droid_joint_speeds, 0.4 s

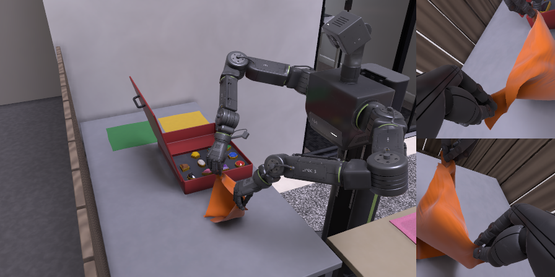R joints 107 32 -121 103 73 -32 42, 548 -45 171, 2 2 -100, 75 66 3, 0, tips 13 32 105, 19 43 106, 3 40 105, -11 38 102, -23 39 92. L joints 96 51 -108 109 66 -43 39, 542 142 166, 2 -1 -100, -85 53 -3, 0, tips 11 -38 104, 18 -41 105, 4 -43 107, -11 -38 103, -23 -40 92. Torso joints 732. Base. Camera 978 946 951, -31 -80 -51, -93 37 -2

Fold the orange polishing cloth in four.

[0.09, 0.03, 0.07, -0.02, -0.11, -0.23, 0.39, 1.00, 0.000, 0.000, 0.000, 0.000, 0.000, 0.000, 0.000, 0.000, 0.000, 0.000, 0.000, 0.000, 0.000, 0.000, 0.000, 0.12, -0.09, 0.04, -0.09, -0.05, -0.17, 0.33, 0.99, 0.000, 0.000, 0.000, 0.000, 0.000, 0.000, 0.000, 0.000, 0.000, 0.000, 0.000, 0.000, 0.000, 0.000, 0.000, 0.001, 0.000, 0.000, 0.000]
